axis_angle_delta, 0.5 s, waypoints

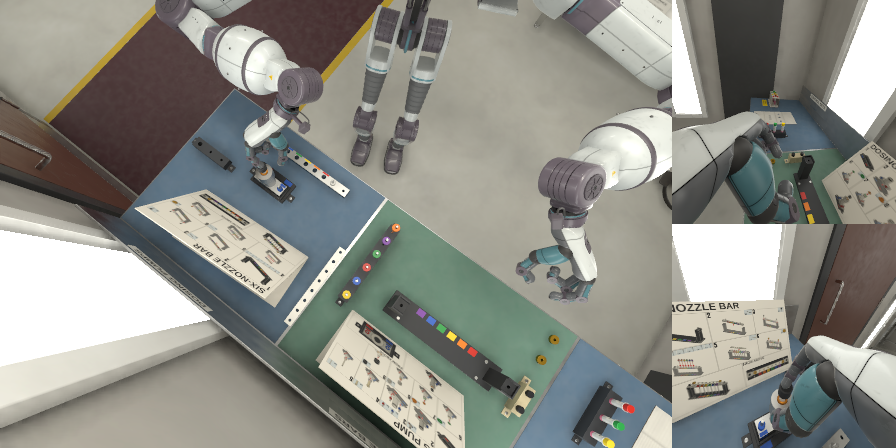R 545 -300 1058, 34 11 -94, 36 -93 2, 22, tips 21 27 153, 23 85 154, 9 55 93. L 730 406 1214, 60 -22 -76, -35 -94 0, 25, tips 24 -27 133, 25 -89 136, 9 -55 93. Base. Camera 843 -16 2014, -18 -6 -98, -25 97 -1

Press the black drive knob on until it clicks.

right position: 0.2 -0.1 -0.2; rotation: -0.73 0.65 -0.18 0.2; gripper: 2.6; thumb: 0.0 -0.1 0.0; index: -0.3 0.9 0.2; middle: 0.0 0.0 0.0
left position: 0.2 -0.1 -0.1; rotation: 0.75 0.66 0.08 0.1; gripper: 2.4; thumb: 0.0 0.0 0.0; index: 0.0 0.0 0.0; middle: 0.0 0.0 0.0
base: 0.0 0.0 0.0
